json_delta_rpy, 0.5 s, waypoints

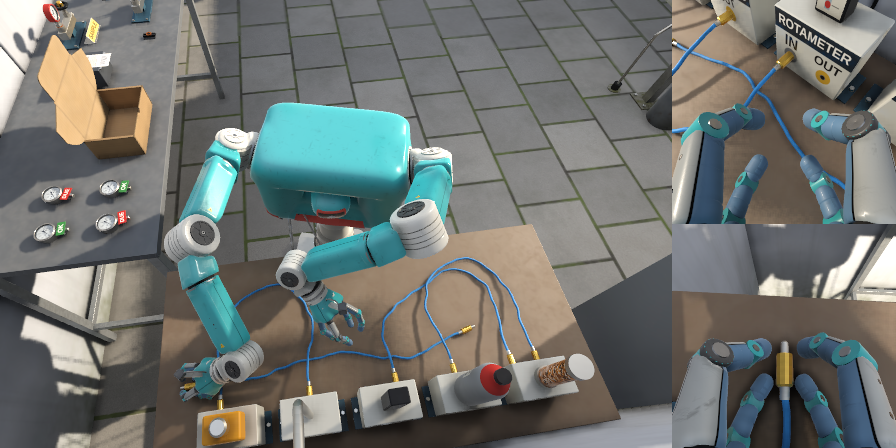R 637 -269 23, 25 -71 -66, -82 20 -53, 32, tips 0 -23 123, 23 0 123, 0 23 123, -22 0 123. L 475 104 107, 40 64 -66, 84 3 54, 46, tips 0 30 123, 29 0 123, 0 -29 123, -30 0 123. Base. Camera 705 107 1036, -49 -7 -87, -14 99 0

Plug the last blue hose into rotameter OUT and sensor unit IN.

{"right": {"position": {"x": -0.2, "y": -0.3, "z": -1.2}, "rotation": {"roll": 0.0, "pitch": 0.1, "yaw": 0.0}, "grip": 0.13, "thumb": {"thumb_x": 0.0, "thumb_y": 9.4, "thumb_z": 0.0}, "index": {"index_x": -9.3, "index_y": 0.0, "index_z": 0.1}, "middle": {"middle_x": 0.0, "middle_y": -5.9, "middle_z": -0.4}, "ring": {"ring_x": 7.0, "ring_y": 0.0, "ring_z": -0.1}}, "left": {"position": {"x": 0.1, "y": 0.0, "z": 0.0}, "thumb": {"thumb_x": 0.0, "thumb_y": 0.5, "thumb_z": -0.1}, "index": {"index_x": 0.9, "index_y": 0.0, "index_z": -0.1}, "middle": {"middle_x": 0.0, "middle_y": -0.1, "middle_z": -0.1}, "ring": {"ring_x": -0.1, "ring_y": 0.0, "ring_z": -0.1}}}
